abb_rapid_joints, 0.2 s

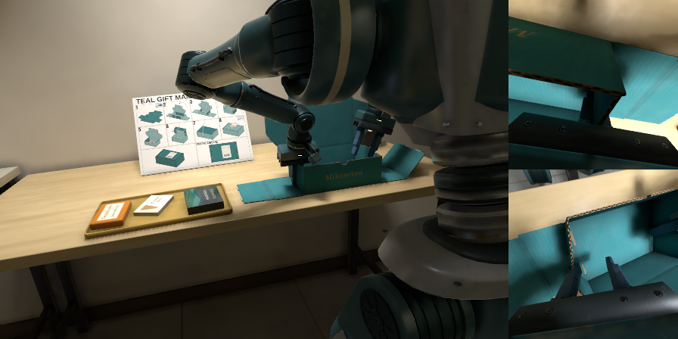R joints 67 39 -81 94 83 -70 55, 474 -110 74, 1 33 -94, 5 94 33, 45. L joints 82 29 -114 99 57 -60 83, 481 106 17, 32 -1 -95, 3 100 0, 3. Torso joints 402. Base. Camera -395 394 380, 93 -17 -33, -21 -97 -8
T_ROB_R: MoveAbsJ [66.6,39.2,-80.9,94.0,83.2,-69.6,54.6], vmax, fine, tool0;
T_ROB_R: g_MoveTo 45.5;
T_ROB_L: MoveAbsJ [81.7,29.0,-113.8,99.3,56.6,-59.8,82.7], vmax, fine, tool0;
T_ROB_L: g_MoveTo 2.6;
Set_torso [402.0];
Set_base [0.0,0.0,0.0];

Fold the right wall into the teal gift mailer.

T_ROB_R: MoveAbsJ [71.1,32.7,-87.0,90.8,78.0,-77.4,61.1], vmax, fine, tool0;
T_ROB_R: g_MoveTo 34.5;
T_ROB_L: MoveAbsJ [80.1,28.9,-114.7,98.4,54.1,-58.3,83.5], vmax, fine, tool0;
T_ROB_L: g_MoveTo 1.1;
